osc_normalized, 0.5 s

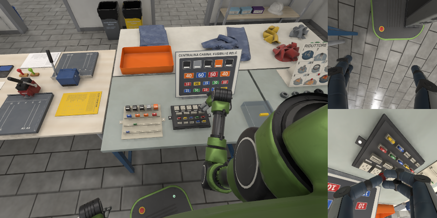R 500 -426 900, 26 27 -93, -47 87 12, 0, tips 0 -9 130, 12 11 132, -12 6 130. L 129 253 720, 4 2 -100, -99 11 -4, 126, tips 0 75 145, 12 -74 147, -12 -74 147. Base. Head -21 56. Camera 97 -26 1655, 52 -20 -83, -35 -94 0

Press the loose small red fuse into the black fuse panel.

[0.187, 0.319, 0.067, 0.415, -0.067, -0.358, 1.00, 0.000, 0.000, 0.000, 0.000, 0.000, 0.000, 0.000, 0.000, 0.000, 0.000, 0.000, 0.000, 0.000, 0.000, 0.000, -1.00, 0.000, 0.000, 0.000, 0.000, 0.000, 0.000, 0.000, 0.000, 0.000, 0.000, 0.000, 0.000, 0.000, 0.000]
